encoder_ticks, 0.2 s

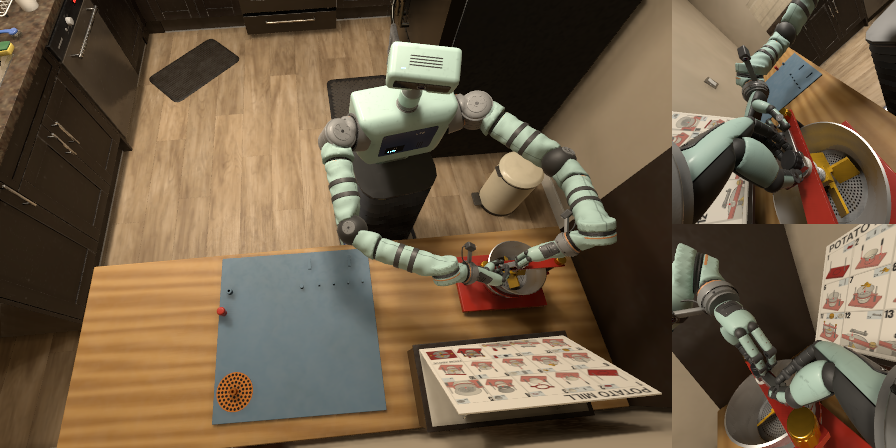R joints 82 25 -53 66 123 -44 44, 580 140 217, -42 81 -40, 89 45 0, 0, tips 13 31 105, 13 48 105, 5 37 62. L joints 85 54 -45 65 146 -110 -19, 585 202 225, 0 0 -100, -6 100 0, 23, tips 12 -21 105, 18 -58 105, 3 -56 105. Torso joints 230. Base. Camera 791 -400 1207, -42 9 -90, 24 97 -1
2984,2333,1448,2801,3445,1542,2549,0,13,31,105,13,48,105,5,37,62,3015,2662,1532,2783,3711,802,1833,23,12,-21,105,18,-58,105,3,-56,105,230,0,0,2048

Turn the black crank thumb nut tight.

2983,2334,1447,2802,3445,1543,2550,0,13,31,104,14,48,105,5,37,62,2981,2746,1517,2956,3530,1012,2058,32,12,-15,105,18,-61,105,3,-61,105,230,0,0,2048
